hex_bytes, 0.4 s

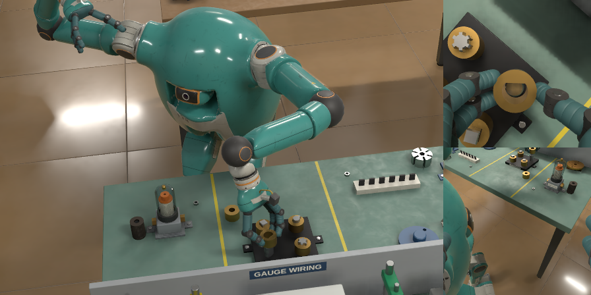R -411 1058 1862, 60 49 -64, -71 -4 -70, 126, tips 0 -75 146, 12 74 147, -12 74 147. L 35 1278 1253, 26 93 -24, -71 2 -70, 30, tips 0 23 145, 12 -24 146, -12 -24 147. Base. Camera 1360, -4 62 78, 100 6 0

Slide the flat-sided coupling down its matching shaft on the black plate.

8008008008008008000008008008008008008008008008007EB7EF81C8227BD7EDE1680080080D80080E7FD80080D7F3800800800
